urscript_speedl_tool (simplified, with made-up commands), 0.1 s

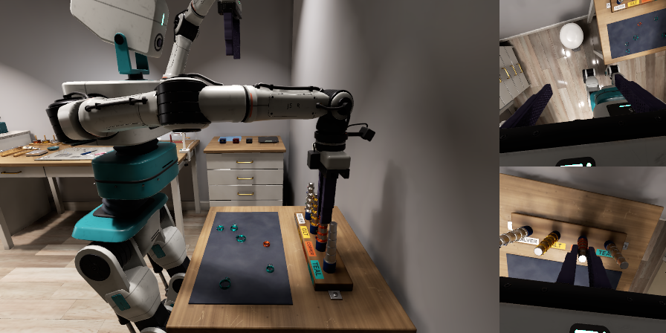R 173 307 545, 0 100 0, 1 0 -100, 20. L -55 -94 963, 0 100 0, -12 0 -99, 128. Base. Camera 420, -1 31 95, 100 2 0

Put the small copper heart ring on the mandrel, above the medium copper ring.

right: speedl(in_tool([0.000, 0.000, 0.000, 0.00, 0.00, 0.00]), a=5)
right: rq_move(196)
left: speedl(in_tool([0.000, 0.000, 0.000, 0.00, 0.00, 0.00]), a=5)
left: rq_move(0)
set_base([0.000, 0.000, 0.00])
